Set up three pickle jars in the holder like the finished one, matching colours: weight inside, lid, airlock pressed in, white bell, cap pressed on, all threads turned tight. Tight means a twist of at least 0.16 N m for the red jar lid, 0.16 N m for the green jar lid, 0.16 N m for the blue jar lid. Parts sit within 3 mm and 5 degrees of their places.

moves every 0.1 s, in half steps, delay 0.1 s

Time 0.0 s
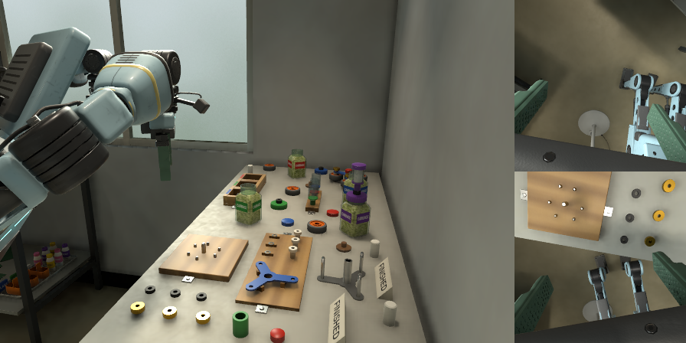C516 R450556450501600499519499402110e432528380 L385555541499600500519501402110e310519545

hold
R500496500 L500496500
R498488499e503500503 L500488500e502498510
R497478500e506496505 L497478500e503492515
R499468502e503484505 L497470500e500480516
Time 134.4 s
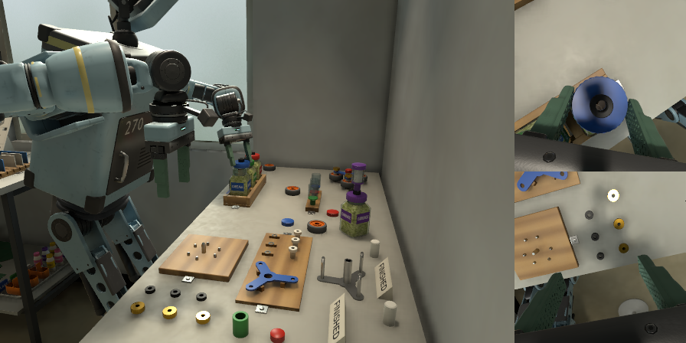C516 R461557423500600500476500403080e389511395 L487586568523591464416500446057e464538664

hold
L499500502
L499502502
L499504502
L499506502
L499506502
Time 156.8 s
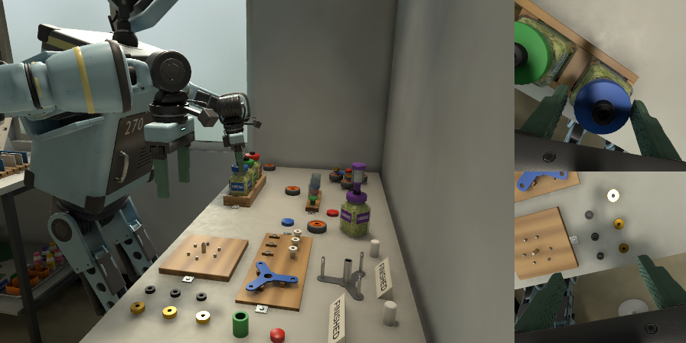C516 R461557423500600500476500403080e389511395 L486591572511599503531500405068e477549646

L496500498494414512500
L495502497492422512500
L497500496492434507500
L499500497493446505500
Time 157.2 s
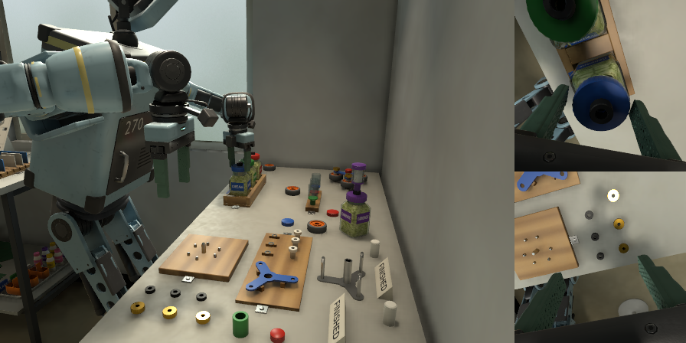C516 R461557423500600500476500403080e389511395 L485591571502600502574500433068e477549645

L499500497495466504500
L498500499499486502500
L500500500500496500500
L500500500
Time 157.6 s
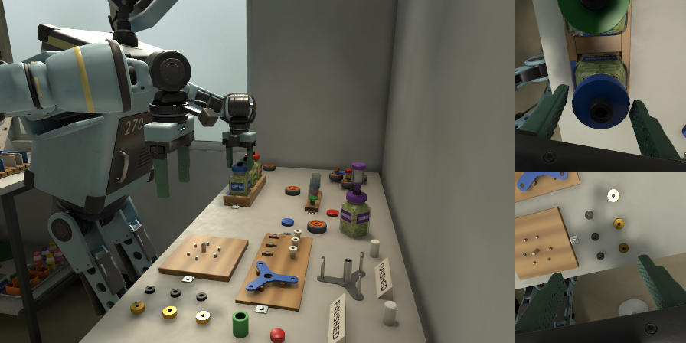C516 R461557423500600500476500403080e389511395 L485591571500600500587500451068e476551646

hold
hold
L502500501
L502500501500500500483
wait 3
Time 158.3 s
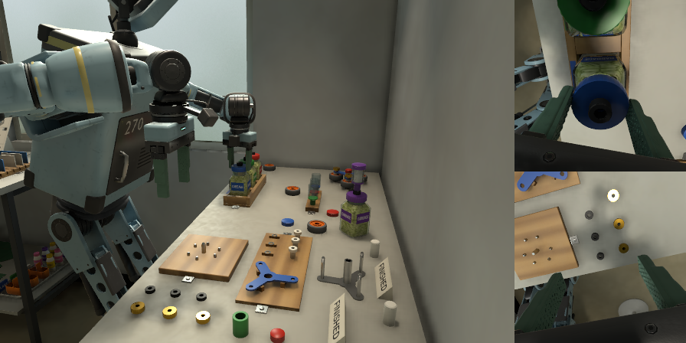C516 R461557423500600500476500403080e389511395 L485591571500600500587500451057e476551646

L500500500500510500500
L500500500500526500493
L500500500500544500504e504486505
L500500500500562500500
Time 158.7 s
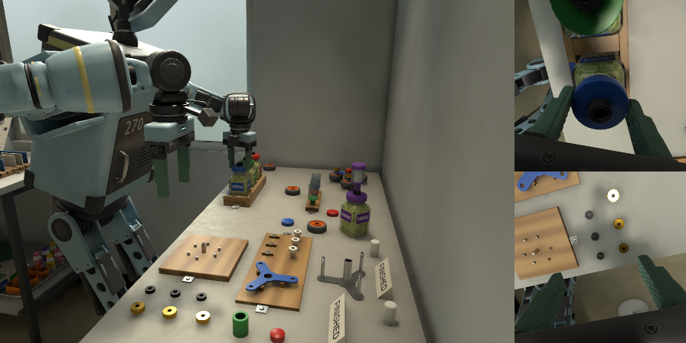C516 R461557423500600500476500403080e389511395 L485591571500600500583500444057e476550646

L500500500500580500500
L500500500500596500500
L500500500500604500500
L500500500500608500500
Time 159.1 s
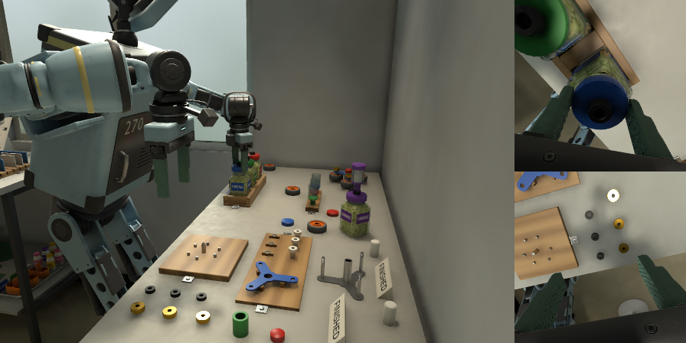C516 R461557423500600500476500403080e389511395 L485591571500600500528500404057e477547647

L500500500500608500500
L500500500500608500500e504482505
L500500500500606500500
L500500500500606500500
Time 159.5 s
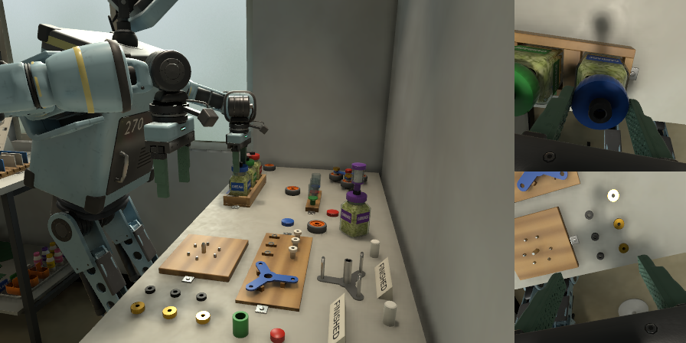C516 R461556423500600500476500403080e389511395 L485591571500600500450500413057e478544647

L502500501500608500500
L502500501500608500500
L500500500500608500500e505484503
L500500500500608500500
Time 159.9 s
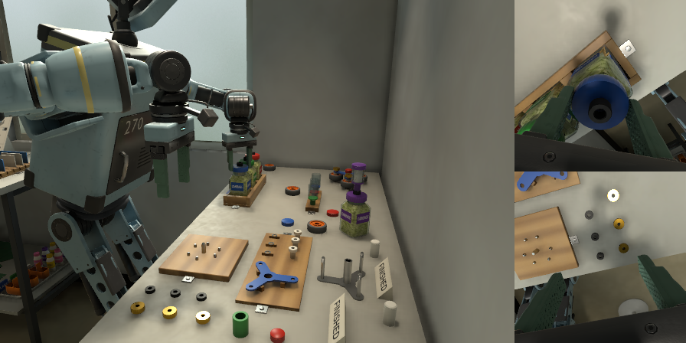C516 R461557423500600500476500403080e389511395 L485591571500600500403500476057e479541647

L500500500500608500500
L500500500500606500500
L502500501500608500500
L502500501500608500500e504484500
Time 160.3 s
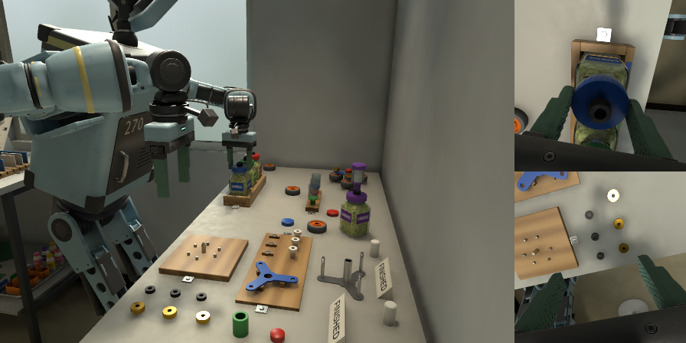C516 R461556423500600500476500403080e389511395 L485591571500600500416500554057e480539648

L502500501500608500500
L500500500500608500500
L500500500501608498500
L501500498500608500500
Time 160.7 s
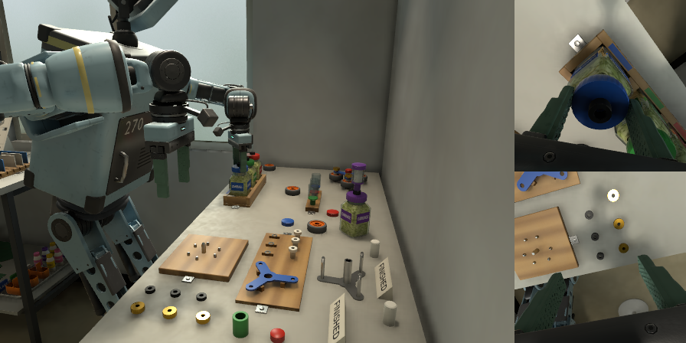C516 R461556423500600500476500403080e389511395 L485592571500600500481500598057e480536648

L503500499500608500500e504486500
L503500499500608500500
L500500500498606499500
L500500500498606499500
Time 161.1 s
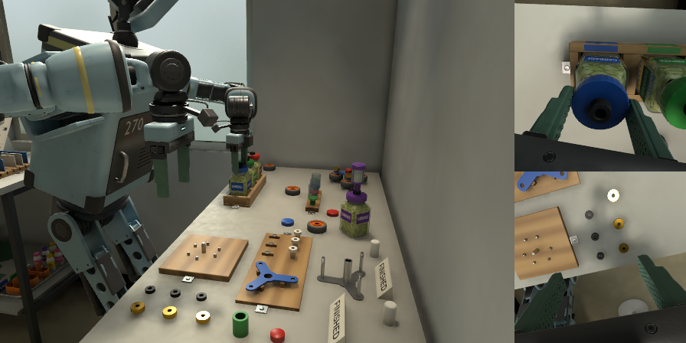C516 R461557423500600500476500403080e389511395 L485592571500600500558500581057e481534648

L501500498501598498500
L501500498501580498500e504488497
L501500498500554500511
L502500501498524499500
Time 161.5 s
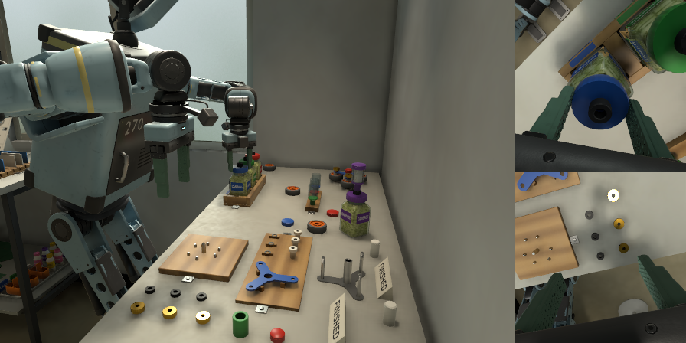C516 R461556423500600500476500403080e389511395 L485592571500600500596500528058e481532648

hold
L500500500500500500500
L498500499500484500500
L500500500500458500500
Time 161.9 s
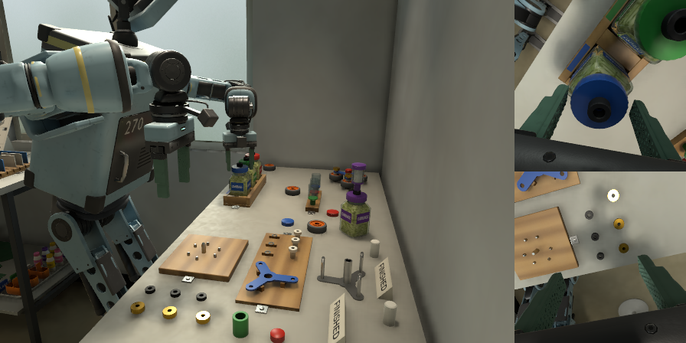C516 R461557423500600500476500403080e389511395 L485592571500600500597500524068e481532648

L500500500500430500500
L500500500500406500500
L500500500500392500500
L500500500500388500500e500506500
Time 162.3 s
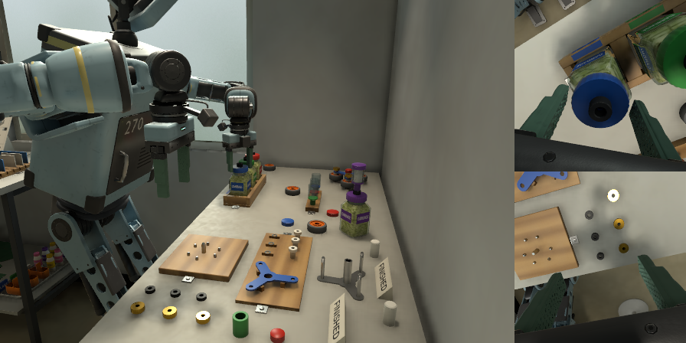C516 R461557423500600500476500403080e389511395 L485592571500600500568500573068e481535648

L500500500500388500500
L500500500500388500500
L500500500500388500500
L500502500500388500500
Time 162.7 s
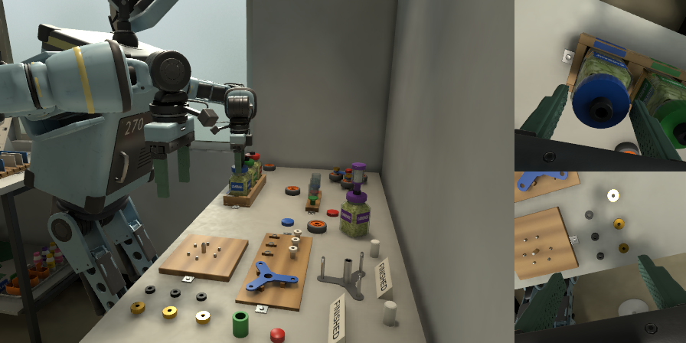C516 R461556423500600500476500403080e389511395 L485592571501600500490500600068e480537648

L500500500500388500500
L500500500500388500500e498506499
L500500500500388500500
L500500500500388500500
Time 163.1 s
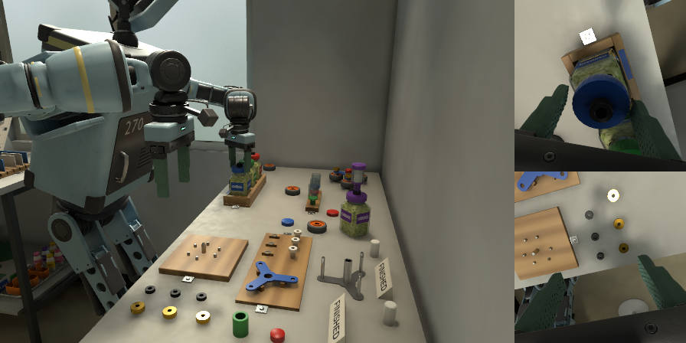C516 R461556423500600500476500403080e389511395 L485592571501600500419500559068e480539648

L500502500499388502500
L500500500500388500500
L500500500500388500500
L498500499500388500500e498508499
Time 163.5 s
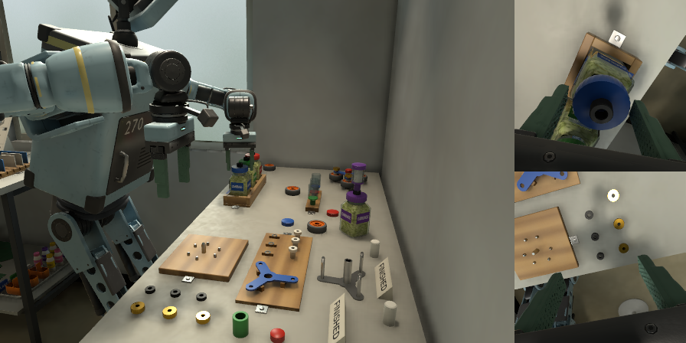C516 R461557423500600500476500403080e389511395 L485592571500600500402500479068e479542647

L500500500500390500500
L500500500500390500500
L500500500500388500500
L500500500500388500500
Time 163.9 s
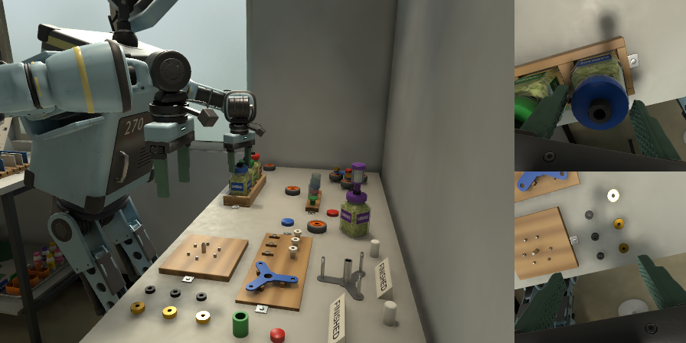C516 R461557423500600500476500403080e389511395 L485592571500600500450500413068e478545647

L499500502500398500500
L500500500500416500500
L500500500500444500500e500502500
L500500500500474500500
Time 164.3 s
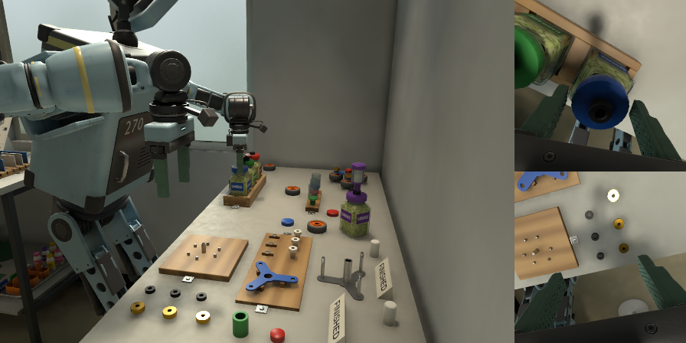C516 R461556423500600500476500403080e389511395 L485592571500600500512500401068e477547647

L500500500
hold
hold
L500500500500502500483
hold
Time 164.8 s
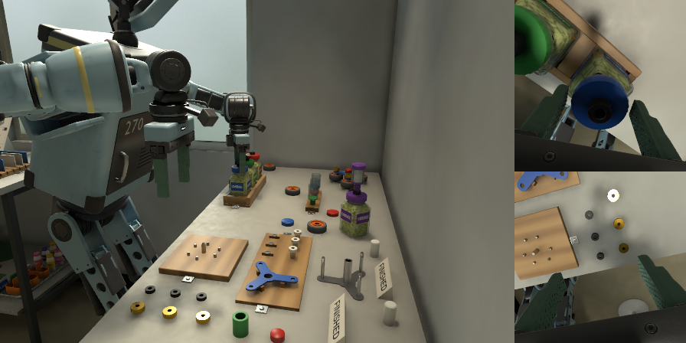C516 R461556423500600500476500403080e389511395 L485592571500600500524500403068e477547647

L500500500500500500500
hold
L500500500500508500500
L500500500500524500493
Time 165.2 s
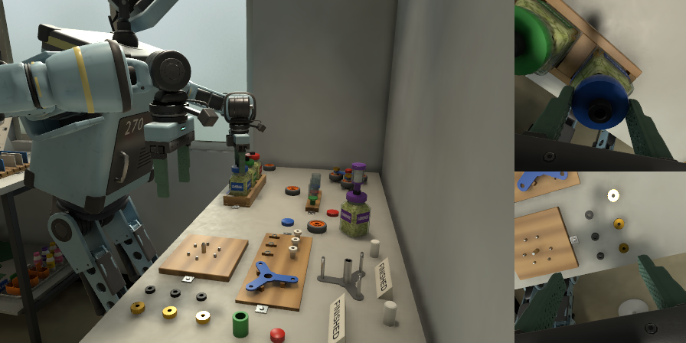C516 R461556423500600500476500403080e389511395 L485592571500600500523500403057e477547647

L500500500500542500504
L500500500500560500500
L500500500500576500500
L500500500500590500500
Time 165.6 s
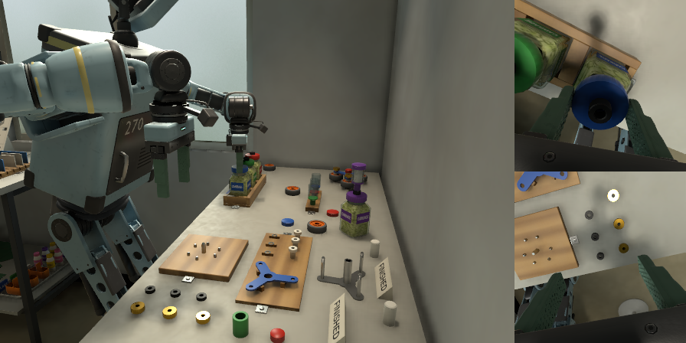C516 R461557423500600500476500403080e389511395 L485592571500600500486500401057e478546647

L500502500500598500500
L500502500500602500500e505482503
L500502500500602500500
L500502500500602500500
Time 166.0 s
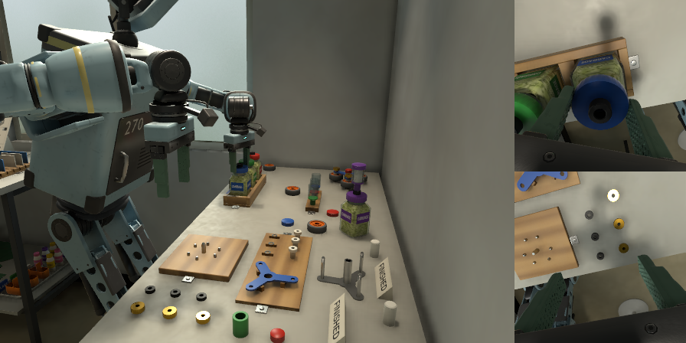C516 R461556423500600500476500403080e389511395 L485592571500600500423500436057e479543647

L500500500500604500500
L500502500500604500500
L502502501500602500500
L502500501500602500500e504484502
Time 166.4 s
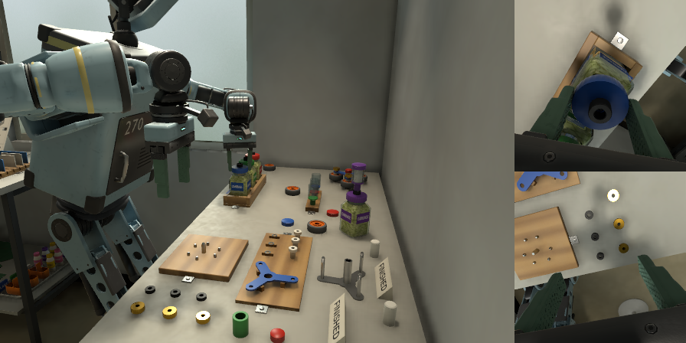C516 R461557423500600500476500403080e389511395 L485592571500600500400500508057e479541648

L502500501500602500500
L502502501500602500500
L502502501500602500500
L502502501500604500500
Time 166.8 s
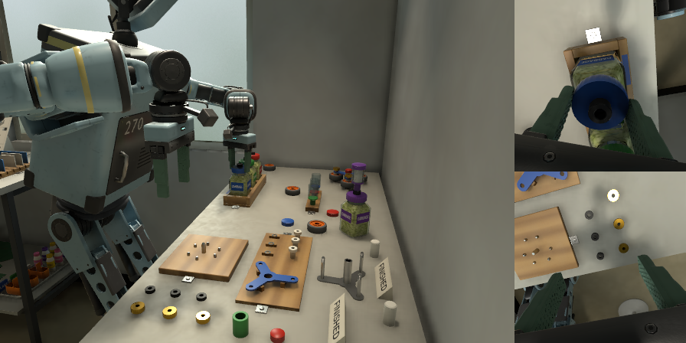C516 R461556423500600500476500403080e389511395 L485592571500600500434500575057e480538648

L502502501500594500500e504486500
L503500499500580500500
L503500499500566500490
L502502501501552498500
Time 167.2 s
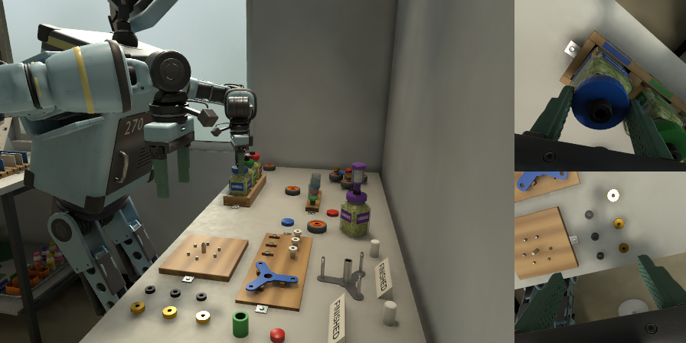C516 R461557423500600500476500403080e389511395 L485592571500600500494500600057e481536648

L500502500499544497500
L503500499498542499500
L503500499500542500500
L503500499500542500500
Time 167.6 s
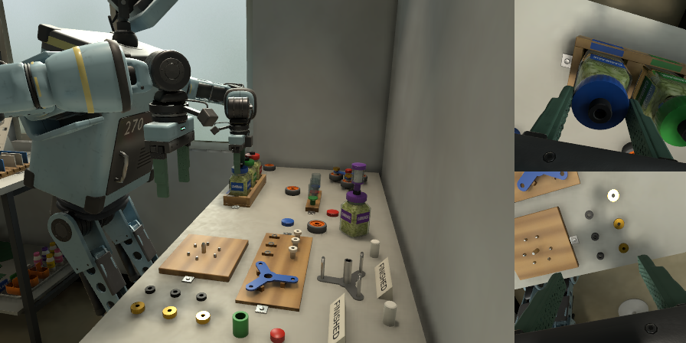C516 R461556423500600500476500403080e389511395 L485592571500600500524500597057e480536648

L501500498501536498500
L501500498499524497500
L503500499498518499500
L500500500500496500500
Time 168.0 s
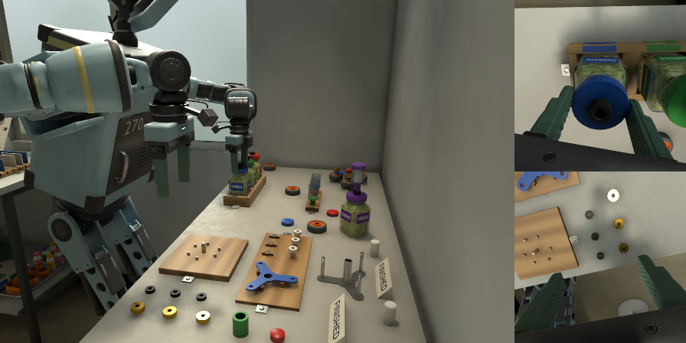C516 R461556423500600500476500403080e389511395 L485592571500600500548500587057e481535648

hold
hold
hold
hold
L500500500502500501511
